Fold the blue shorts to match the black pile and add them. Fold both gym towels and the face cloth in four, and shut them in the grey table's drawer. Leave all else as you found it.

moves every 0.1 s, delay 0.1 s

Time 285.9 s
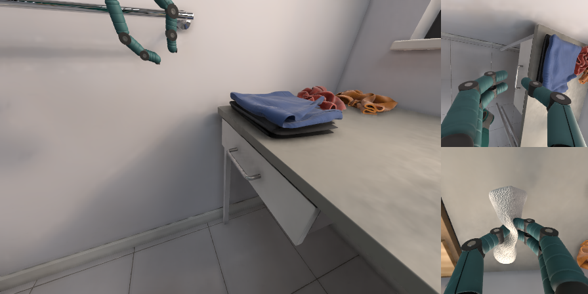C531 R616496277499600502463498593003t500485645i512505646m488506646e632438202 L471498337530589536583458536023t500520645i512481647m488481646e383450291 E514532

hold
hold
hold
hold
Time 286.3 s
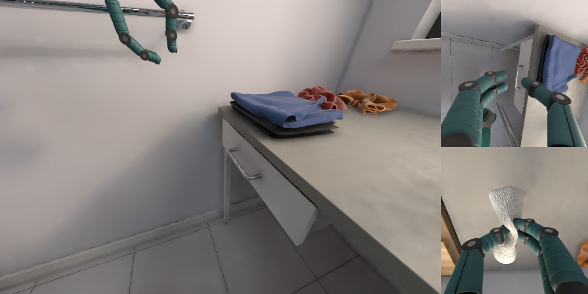C532 R616495274500600502465498594003t500485645i512505646m488506646e631437199 L472496336530589535583458536023t500520645i512481647m488481646e383449290 E514532

hold
hold
hold
hold
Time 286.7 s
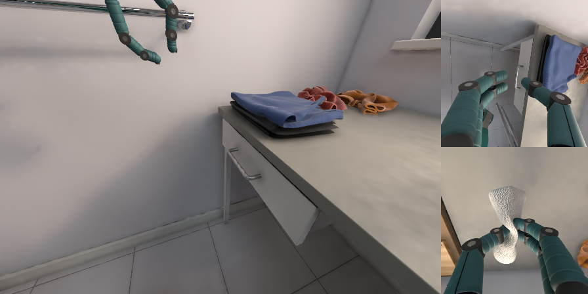C532 R616495274500600502465498594003t500485645i512505646m488506646e631437199 L472496336530589535583458536023t500520645i512481647m488481646e383449290 E514532

hold
hold
hold
hold
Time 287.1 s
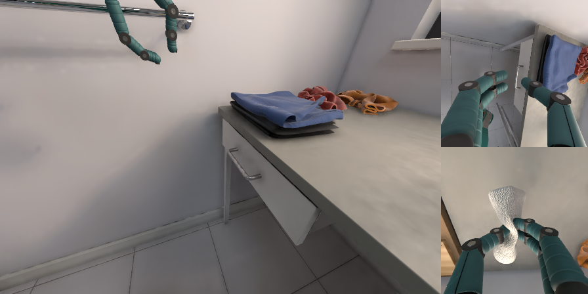C532 R616495274500600502465498594003t500485645i512505646m488506646e631437199 L472496336530589535583458536023t500520645i512481647m488481646e383449290 E514532

hold
hold
hold
hold
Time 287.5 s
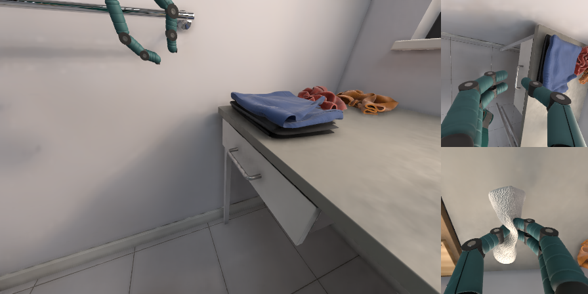C532 R616495274500600502465498594003t500485645i512505646m488506646e631437199 L472496336530589535583458536023t500520645i512481647m488481646e383449290 E514532

hold
hold
hold
hold
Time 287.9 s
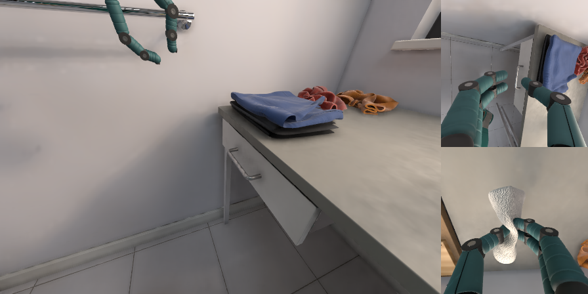C532 R616495274500600502465498594003t500485645i512505646m488506646e631437199 L472496336530589535583458536023t500520645i512481647m488481646e383449290 E514532

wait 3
L502506499500501498500t500504500i500496500m500496500
L504512498501502496500
L506520496501503493500i500497500
L508526495501504491500
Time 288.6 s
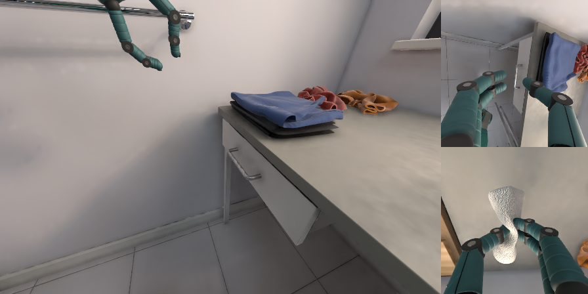C532 R616495274500600502465498594003t500485645i512505646m488506646e631437199 L473500336534587536582454534029t500523645i512478647m488478646e383450290 E514532

L510532495502505489500
L512537495502506487500
L513540494502506486500
L513539494503506486500
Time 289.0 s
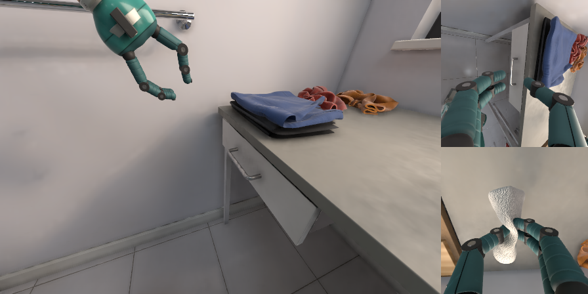C532 R616495274500600502465498594003t500485645i512505646m488506646e631437199 L478514333551579534575440527030t500524645i512477647m488477646e379455287 E514532

L514540494503505486500
L513540495503505486500
L512539495503505485500e500532498
L511537495503504485500e500534496
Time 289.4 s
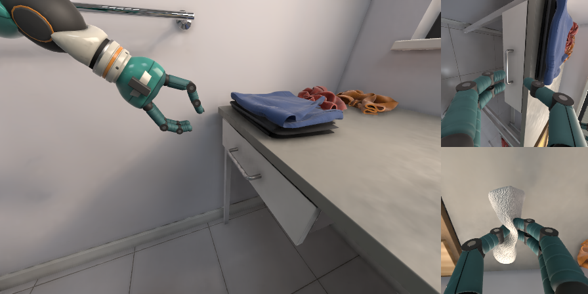C532 R616495274500600502465498594003t500485645i512505646m488506646e631437199 L484531331569565532563424518030t500524645i512477647m488477646e378467286 E514532

L511535494502502485500
L511534494502502485500
L511536495502501485500
L513537497502501486500
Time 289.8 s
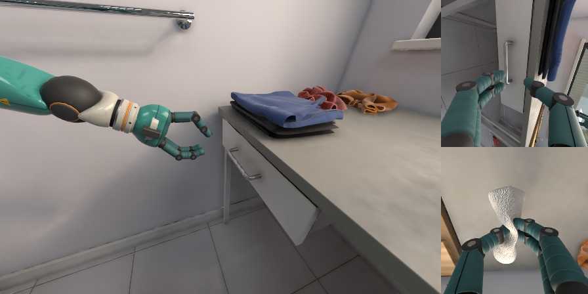C532 R616494274500600502465498594003t500485645i512505646m488506646e631437199 L489546328583547531545412513030t500524645i512477647m488477646e378484283 E514532

L518536500502500490500
L523532504502500494500
L525524508501500497500
L525515510
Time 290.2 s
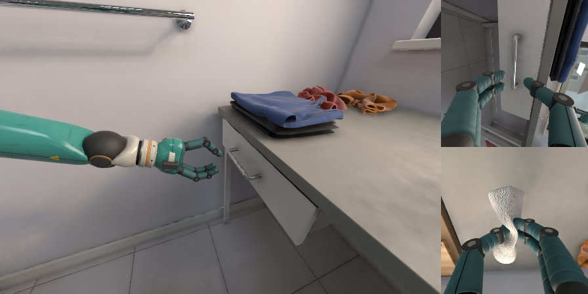C532 R616494274500600502465498594003t500485645i512505646m488506646e631437199 L498560329588534531533406511030t500524645i512477647m488477646e385502281 E514532

L520509508
L514505505
L507502503
hold
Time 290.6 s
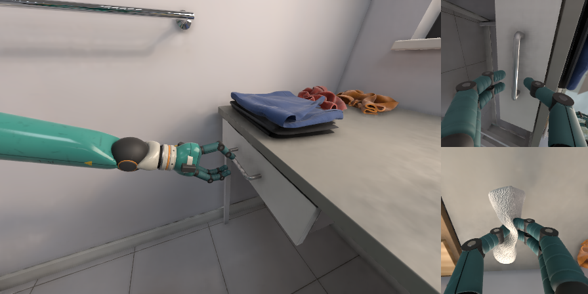C532 R616494274500600502465498594003t500485645i512505646m488506646e631437199 L505563332589534531532406511030t500524645i512477647m488477646e393508284 E514532

L500500500
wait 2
L502501501
L504502501
L505502502
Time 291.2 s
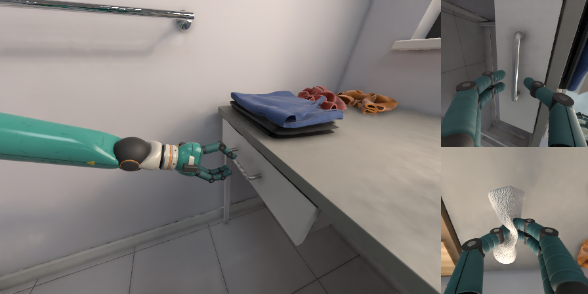C532 R616494274500600502465498594003t500485645i512505646m488506646e631437199 L506564332588534532532406511030t500524645i512477647m488477646e394509285 E514532

L505502502
L506502502
L506502502
L505501502499499500500
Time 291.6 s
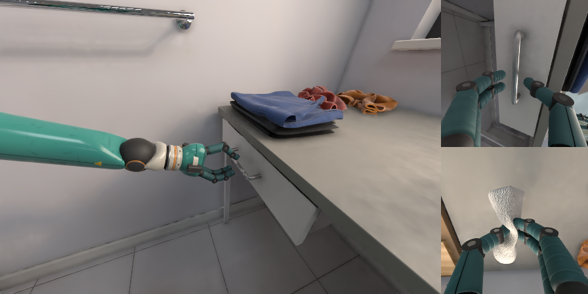C532 R616494274500600502465498594003t500485645i512505646m488506646e631437199 L508564333589534531532406511030t500524645i512477647m488477646e396510285 E514532

L505501502
L505502502
L505502502
L505502502
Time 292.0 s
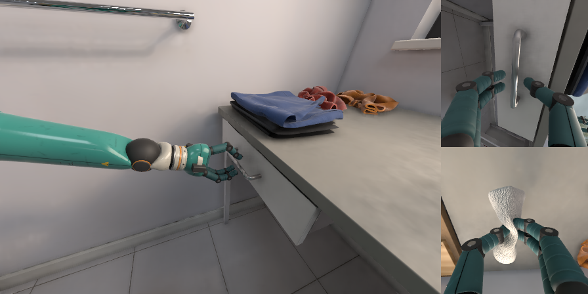C532 R616494274500600502465498594003t500485645i512505646m488506646e631437199 L511565334588535532532406512030t500524645i512477647m488477646e398511286 E514532

L505502501
L505502501
L505502502
L505502503
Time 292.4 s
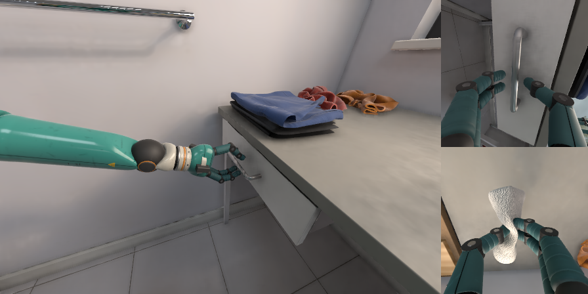C532 R616494274500600502465498594003t500485645i512505646m488506646e631437199 L513566334588535532532406512030t500524645i512477647m488477646e400512287 E514532

L505501502
L504500501
hold
hold
